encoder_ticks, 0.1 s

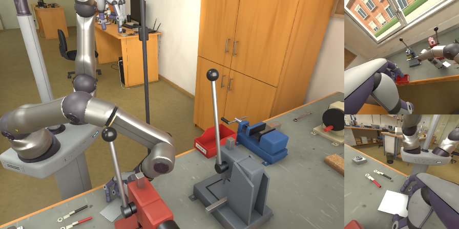R joints -4 60 67 -18 98 -131, 480 -297 5, -12 -42 -90, -92 39 -6, 35, tips 17 12 127, 26 90 128, 5 37 99, -11 31 88. L joints -66 5 77 -37 90 44, 315 61 510, 0 0 -100, -98 22 0, 42, tips 17 -7 137, 26 -95 138, 5 -36 98, -11 -31 88. Camera 823 -764 677, -27 82 -50, 95 32 1
2003,2734,2806,1843,3159,557,35,17,12,127,26,90,128,5,37,99,-11,31,88,1296,2108,2926,1630,3075,2552,42,17,-7,137,26,-95,138,5,-36,98,-11,-31,88

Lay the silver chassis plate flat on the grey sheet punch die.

2006,2737,2811,1842,3147,558,28,17,18,118,26,85,118,5,37,99,-11,31,88,1296,2109,2926,1630,3075,2552,42,17,-7,137,27,-95,138,5,-35,98,-11,-31,87
